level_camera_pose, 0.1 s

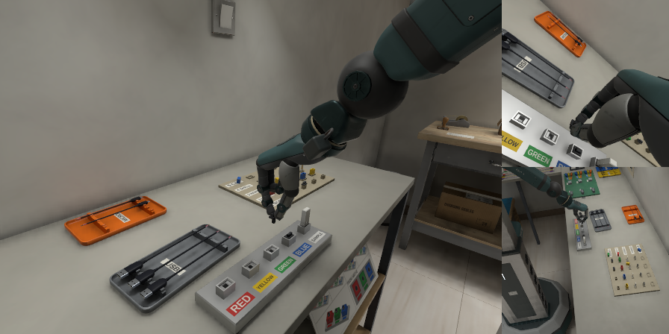R 51 224 410, 0 100 0, -69 0 73, 0, tips 15 38 124, 16 55 125, 7 44 66. Base. Camera 328, 2 35 94, 100 -5 0
R513556353500600500431500573000t500500500i500500500m500500500 B500500500

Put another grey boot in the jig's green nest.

Rt500504498i501496499 B510500501
